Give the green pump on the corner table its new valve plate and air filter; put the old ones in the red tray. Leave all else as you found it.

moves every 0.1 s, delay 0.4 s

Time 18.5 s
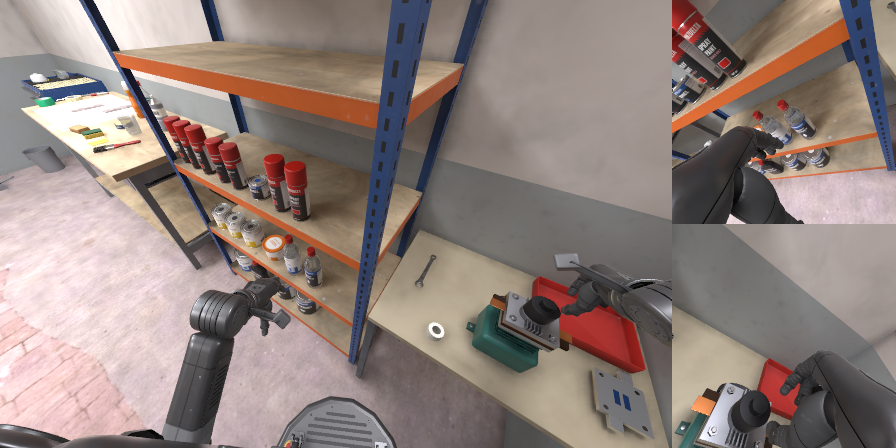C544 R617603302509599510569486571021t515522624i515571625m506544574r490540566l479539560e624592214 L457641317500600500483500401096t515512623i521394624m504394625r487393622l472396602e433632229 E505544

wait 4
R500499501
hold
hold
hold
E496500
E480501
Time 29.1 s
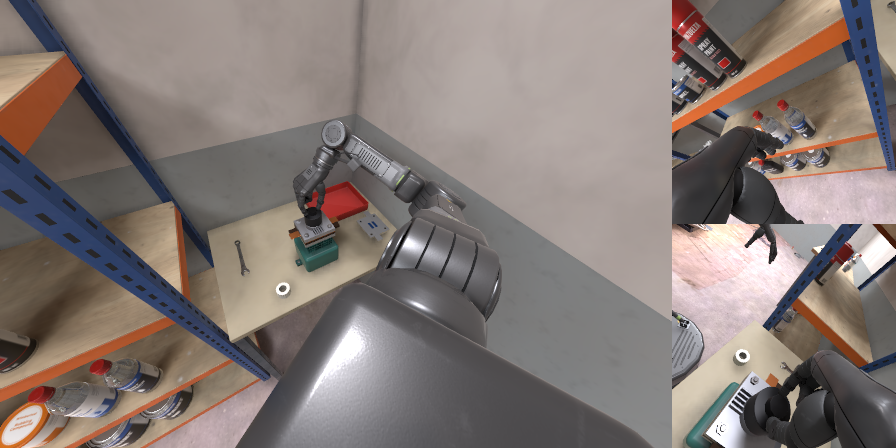C547 R480614371500600500410500457016t516525624i516567625m507544568r491540560l479539554e559588341 L400640230500600500580500441096t515512623i521394624m504394625r487393622l472396602e469630170 E442547

R498499500500556500500m500500503l500500503e499518485
R498499500500556500500i499501500m500500503r500500502
R498499501500557500500t499499500m500500503r500500502
R498499500501554500500t499503500i499497500m500500503r500500504l501500503
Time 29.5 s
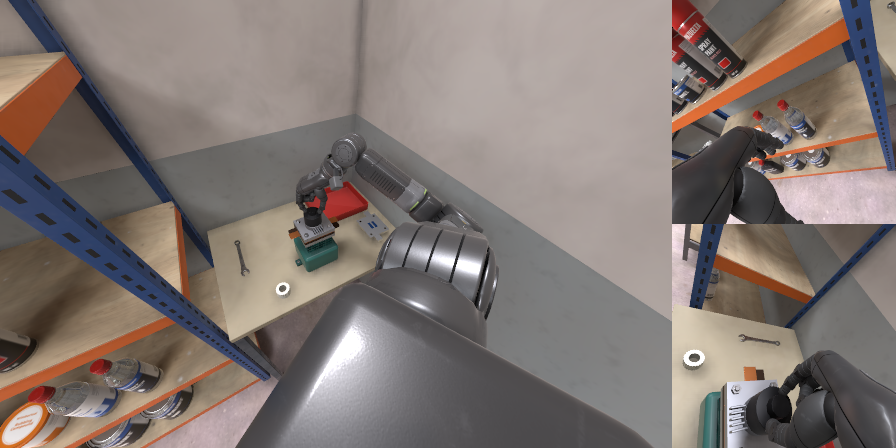C547 R480614371501600500405500531018t516524624i516569626m507544569r490540561l479539555e565595331 L400640230500600500580500441096t515512623i521394624m504394625r487393622l472396602e468630170 E442547

R498499500501539500500t500505500i500494500
R498499500500522500500t500505500l500500502
R499499500500511499500t500504500
R499499500500504499500t501507498i501491497r500500499
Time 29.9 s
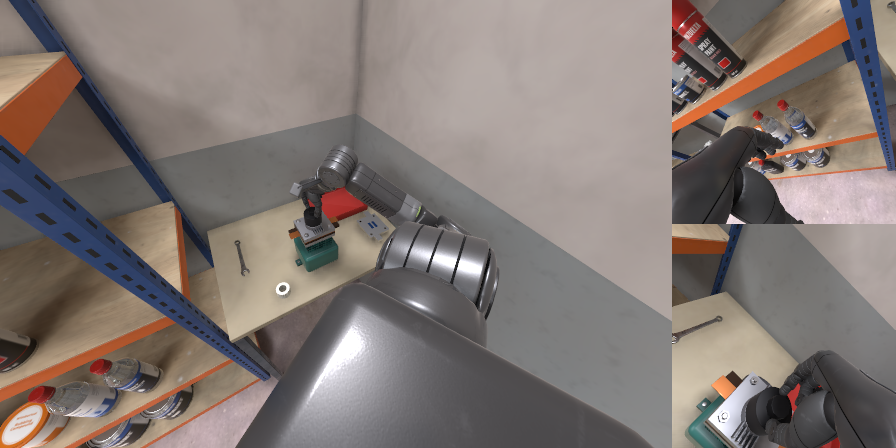C547 R480614371500600500450500587018t515524624i515569626m507544573r490540564l479539557e560601331 L400640230500600500580500441096t515512623i521394624m504394625r487393622l472396602e469630170 E442547

R499499500500484499500t501516495i502483494m500500497r500500497l500500497
R499500500499461499500t502523492i503477491l501500497
R500499499499447500500m500500497r500500497
R500499499500443500500i504479493m500500497r500500497l501501498e523486496
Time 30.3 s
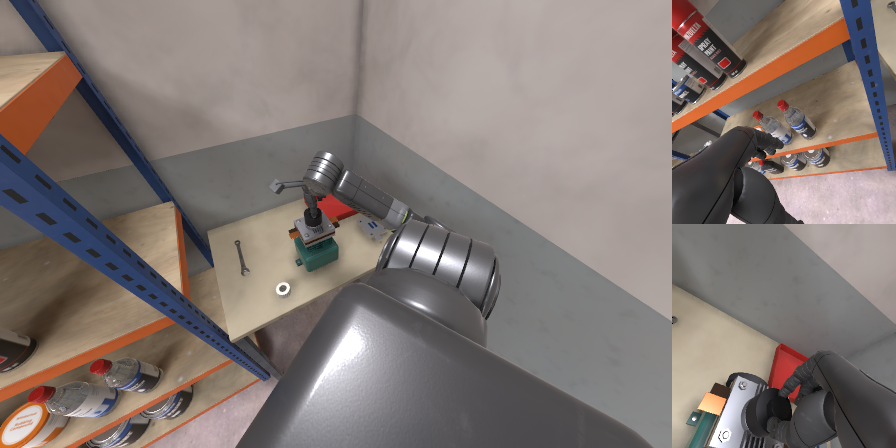C547 R480614371500600501471500596013t515527625i515566626m507544574r490540566l478539559e555602332 L400640230500600500580500441096t515512623i521394624m504394625r487393622l472396602e469630170 E442547

R499499500500443501500m500500497l501501498
R499499500500443501500i504478492m500500497r500500497l500501498
R499499500500443501500m500500497r500500497l500500498e497480518
R498499500500443500500
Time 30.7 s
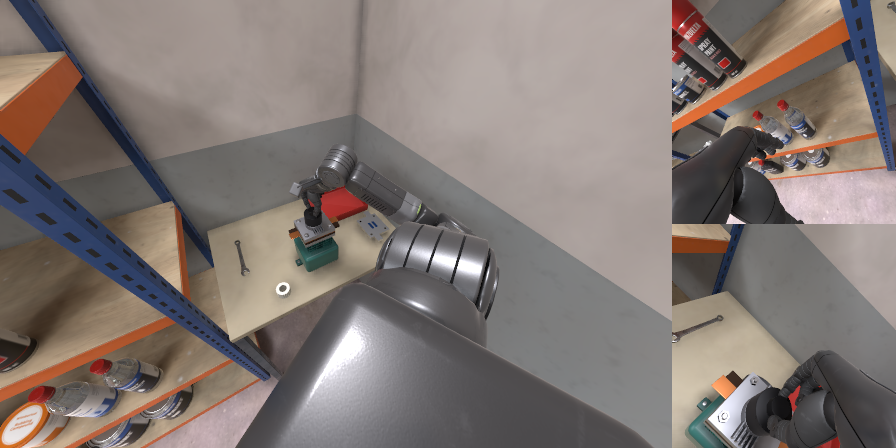C547 R480614371501600500417501555011t515528624i515565625m507544570r490540561l479540556e565597330 L400640230500600500580500441096t515512623i521394624m504394625r487393622l472396602e469630170 E442547

R498499500500443500500t502521493m500500497r500501498l500501498
R499499500499446500500
R499499500499464500500
R499499500500484500500m500501498r499501498l500501498
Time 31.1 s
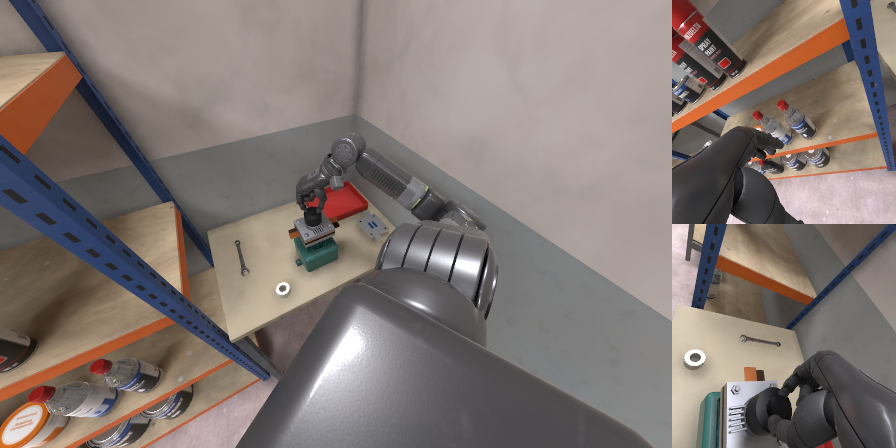C547 R480614371501600501401501483011t515528624i516564625m507544566r490540559l479540553e564590336 L400640230500600500580500441096t515512623i521394624m504394625r487393622l472396602e469630170 E442547

R499499500
R499499500500500500500
Rr500502499
R499499500500499500500t500511497i501489497r500501500
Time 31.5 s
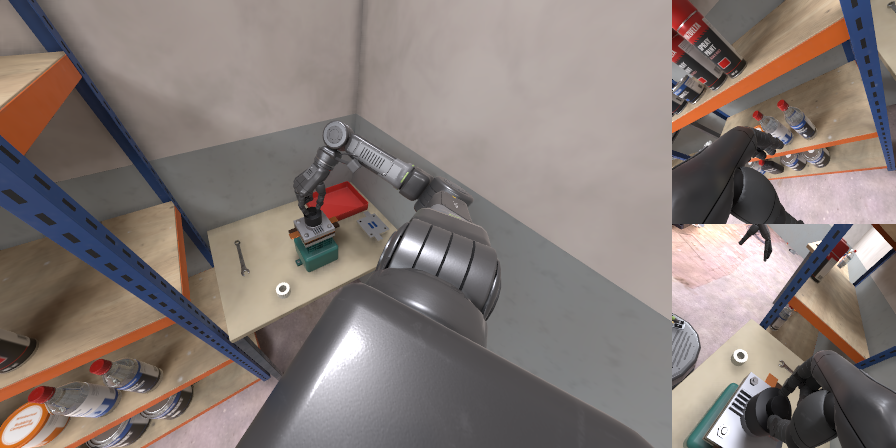C547 R480614371500600500417500445011t516528624i516564625m507544564r490541557l478542551e558583344 L400640230500600500580500441096t515512623i521394624m504394625r487393622l472396602e469630170 E442547

R499499500500496500500t500500501i500499500r500499500
R499499500500493499500t500499500i500501500r500499501
R499499500500492499500t500499500i500501500
R499500500500505499500t500498499i501501499
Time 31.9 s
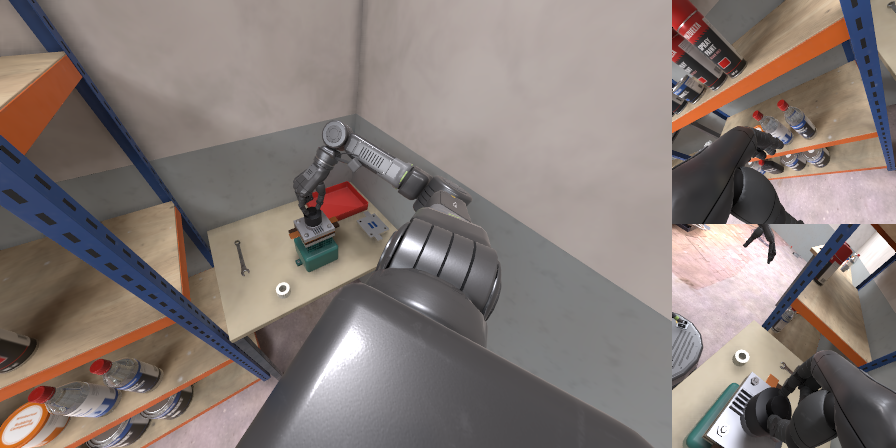C547 R480614371500600500417500445012t516528624i516565625m507545563r490543556l478542551e558583344 L400640230500600500580500441096t515512623i521394624m504394625r487393622l472396602e469630170 E442547

R499500500500528500500t500497500i501502500e516511485
R499500499500547500500i500502500
R500499498500555500500t500498500m500500501r500500501l500499501
R499499498501557500500t499499500i499502500m500499503r500499502e520522472
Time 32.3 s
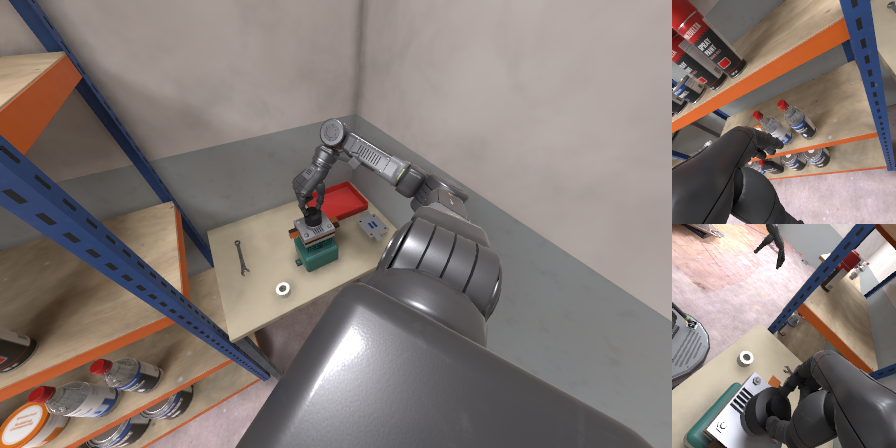C547 R480614371500600500420500440015t516526624i516567625m507545563r490542556l478542551e557582345 L400640230500600500580500441096t515512623i521394624m504394625r487393622l472396602e469630170 E442547

R499499499501557500500m500499504l500500502
R498499500500557500500m500499505r500500503l500500503
R498499500500557500500m500500506r500500504l501499503e496515491
R498499500500557500500m499500505l500499502
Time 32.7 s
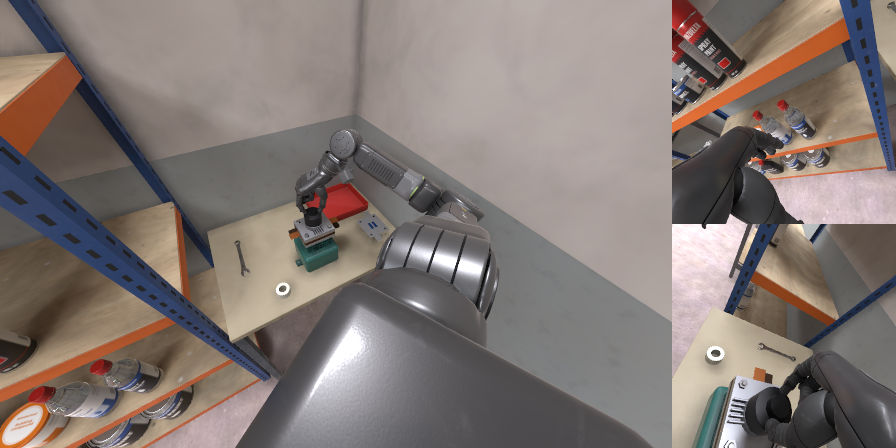C547 R480614371501600500401501512019t516523624i515569625m507544565r490541558l478541552e566589336 L400640230500600500580500441096t515512623i521394624m504394625r487393622l472396602e469630170 E442547

R498499500501557500500m499500504l501498503
R498499501501547500500t500505500i500495500m499500504r500499505l501499505
R498499501501530500500
R499499500500516500500r500500503
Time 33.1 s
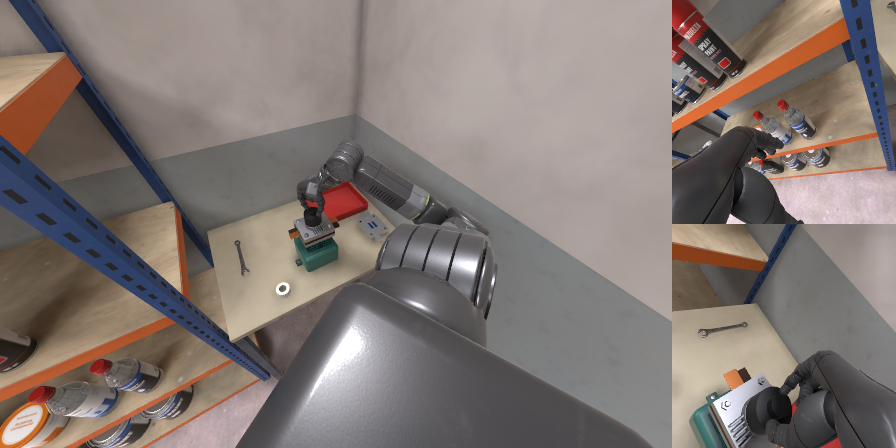C547 R480614371500600500436500577019t515523624i515570625m506544571r490541562l478540555e565596331 L400640230500600500580500441096t515512623i521394624m504394625r487393622l472396602e469630170 E442547

R499499500500509500500t500499500i500495500l500500501
R499499500500495499500t500501500i500498500
R499500500499472499500t501509498i501491498m500500498r500500499l500500499
R499500499499452499500t501519495i502484495m500500497r500500497l500500497
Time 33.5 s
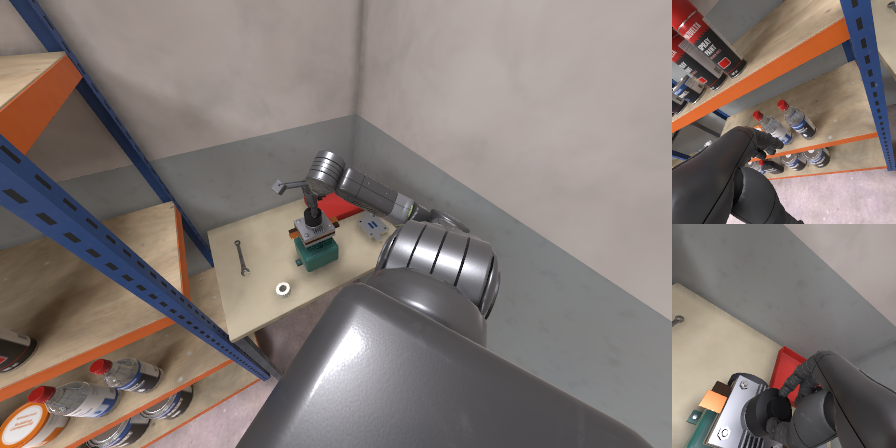C547 R480614372500600500468499595014t515526624i515567626m506543574r490540566l479539559e559598334 L400640230500600500580500441096t515512623i521394624m504394625r487393622l472396602e469630170 E442547

R499500499500445500500t501524493i503478492l501500497
R499499500500443500500t501522493m500500497r500500497e517487498
R499499500500443500500t501523493i504477492m500500497r500500497l501501498
R499499501500442501500t500522493m500500497l500500498
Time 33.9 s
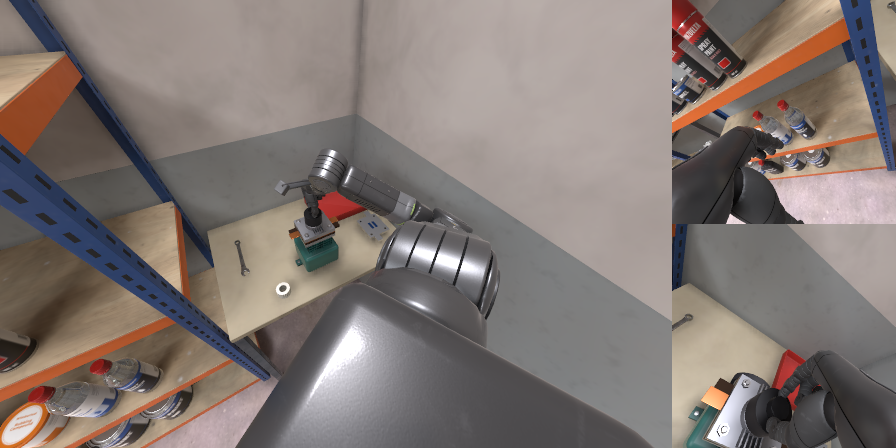C547 R480614371501600499435501576012t516528624i515565626m506544572r490540564l479539558e564596333 L400640230500600500580500441096t515512623i521394624m504394625r487393622l472396602e469630170 E442547

R499499501500443501500m500500497r500500497l500500498
R499499500499442501500m500500497r500500497l500500498
R498500500500443500500e476475530
R499499501500452500500t500512497i502488497m500500499r500500499
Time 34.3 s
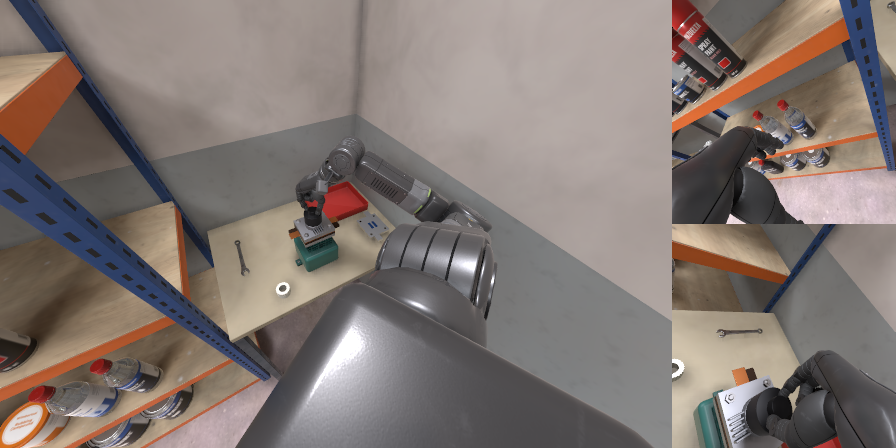C547 R480614371501600500402501521011t517528624i515565626m506544569r490540561l479540555e568589334 L400640230500600500580500441096t515512623i521394624m504394625r487393622l472396602e469630170 E442547

R499499501500470500500t501500500i500501500m500500502r500500502l500500501
R499499501499484500500t500499500m500500502r500500502
R499499500499490500500t499498500i499501500
R499499500500504500500t499498500i500501500
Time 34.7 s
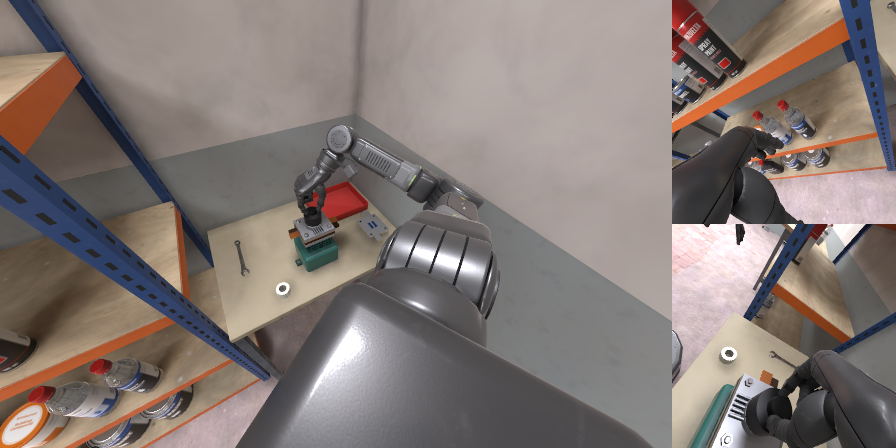C547 R480614371501600501413501451012t517528624i516565626m506544567r490540559l479540553e561580344 L400640230500600500580500441096t515512623i521394624m504394625r487393622l472396602e468630170 E442547

R498500499500527500500t499497500i500502500
R499500499500546500500t500497500i501503500
R500499499500554500500i500503500e526521472
R500499499501557500500i500503500
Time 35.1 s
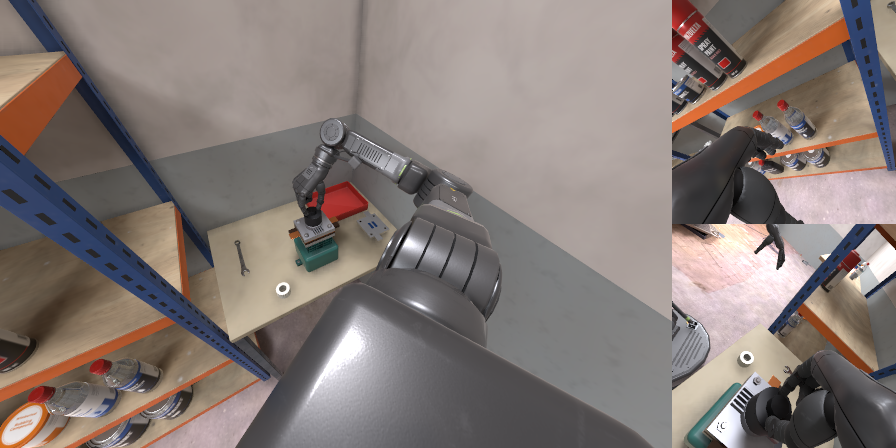C547 R480614371500600500420500440015t517526625i515568626m506544568r490540561l479540555e558579346 L400640230500600500580500441096t515512623i521394624m504394625r487393622l472396602e469630170 E442547

R499499500501557500500
R498499500501556500500m500500501r500500501l500500501
R497499500500557500500t499500500i499500500m500500503r500500502l500500502e498514492
R498499499500557500500m500500504r500501503l500499504
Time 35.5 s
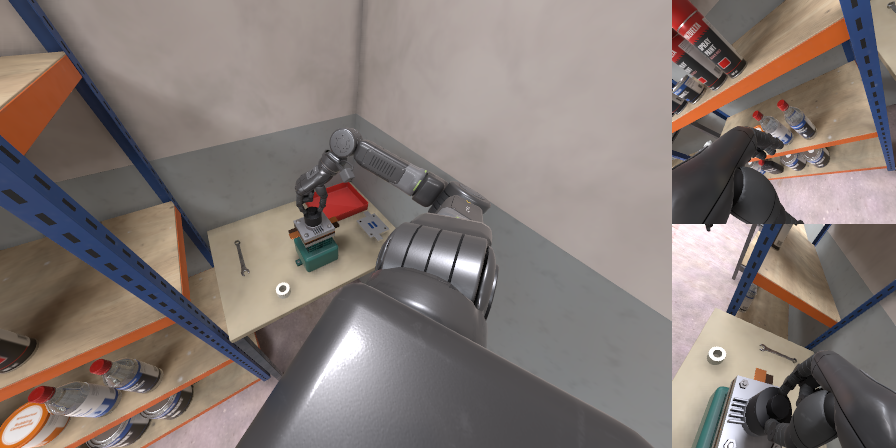C547 R480614371501600500400501501019t517523625i516570626m506544568r490540561l479540555e567586337 L400640230500600500580500441096t515512623i521394624m504394625r487393622l472396602e468630170 E442547

R498499500500558500500m500499503r500501503l501499503
R498499501501549500500t499505500i500494500m500500503r500500504l500500503
R498499501501532500500
R499499501500517500500t499505500i500493500l500500501
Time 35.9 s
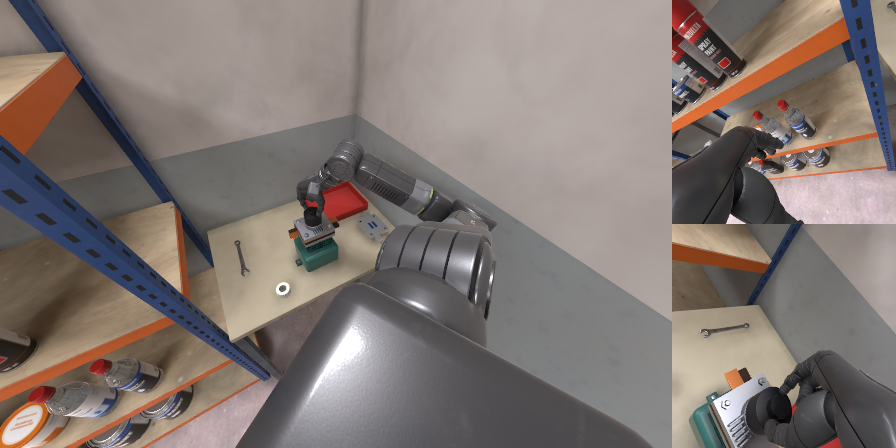C547 R480614371500600500434500575020t516523625i515571626m506544572r491540563l478539557e568591333 L400640230500600500580500441096t515512623i521394624m504394625r487393622l472396602e468630170 E442547

R499499500500509500500t499500500i500493500
R499500500500497499500t500504499i500495499
R499500499500474499500t502514497i502487496m500500498r499500498l500500498
R499500499499454499500t503523493i503480492m500500497r500500497l501500497
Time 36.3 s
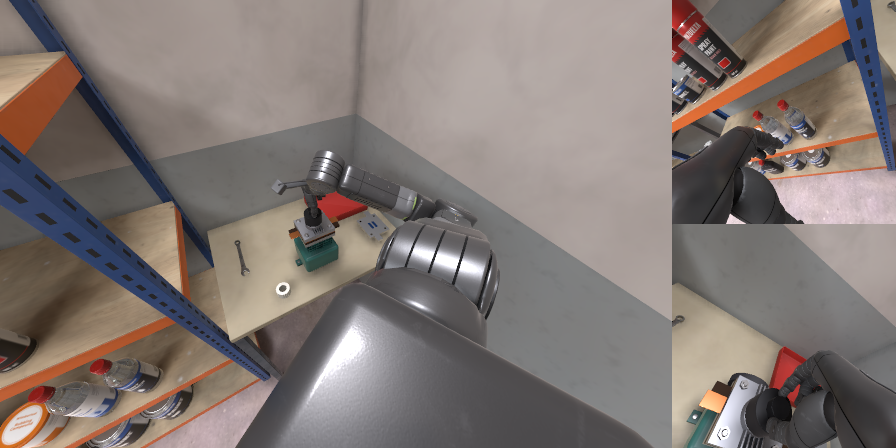C547 R480614372500600500468500595014t515526625i515566626m506543574r491540566l478539560e562592337 L400640230500600500580500441096t515512623i521394624m504394625r487393622l472396602e469630170 E442547

R500499499499445500500t502525492i504478491m500500497
R499499500500444500500i504476491m500500497r500500497l501501497e515491494
R499499500500444501500m500500497r500500497
R499499500500443501500m500500497l500500498
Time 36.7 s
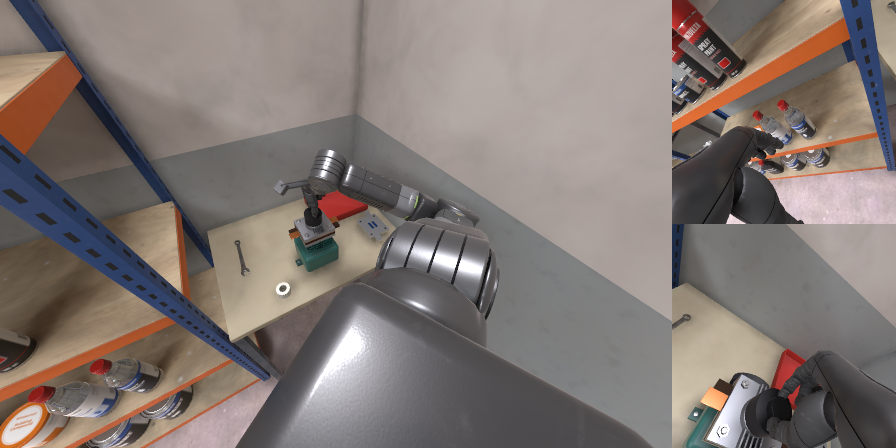C547 R480614371501600500444501583012t516528624i515564626m506544572r490540565l479539558e566590335 L400640230500600500580500441096t515512623i521394624m504394625r487393622l472396602e469630170 E442547

R499499500500443501500m500500497r500500497l500500498
R498499500500443500500
R498499500499444500500m500500497r500500497l500501498e477474529
R499499500499452500500
